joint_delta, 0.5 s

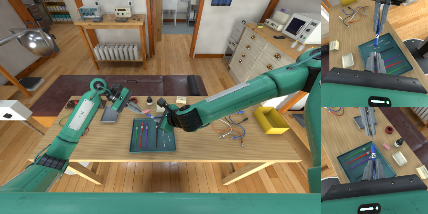R joints 99 29 -119 130 -154 48 60, 485 17 179, 49 54 -68, 86 -40 31, 8. L joints 32 28 -23 105 -91 94 -77, 529 110 183, -14 -77 -62, -85 42 -31, 6. Torso joints 721. Camera 134 1 659, 66 0 -75, 0 -100 0

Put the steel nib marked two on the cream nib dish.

R414461537489452635615492 L499452496442400420609494
